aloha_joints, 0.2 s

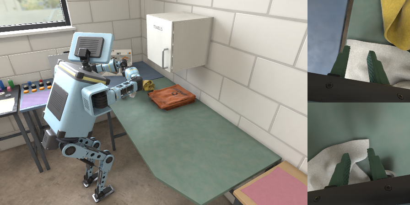R joints 118 -1 -91 69 -97 92 124, 545 47 63, 6 -8 -99, -81 -59 0, 32. L joints 103 33 -66 74 -112 89 22, 656 242 59, 19 -5 -98, -25 -97 0, 32. Torso joints 363. Base. Camera -429 -1307 950, 58 63 -52, 73 -68 -1
[1.802, 0.580, -1.154, 1.300, -1.955, 1.558, 0.379, 0.29, 2.058, -0.021, -1.591, 1.212, -1.685, 1.599, 2.170, 0.29, 0.363, 0.000, 0.000, 0.000]

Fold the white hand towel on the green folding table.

[1.792, 0.577, -1.157, 1.297, -1.963, 1.545, 0.380, 0.29, 2.047, -0.020, -1.597, 1.209, -1.698, 1.583, 2.177, 0.29, 0.363, 0.000, 0.000, 0.000]
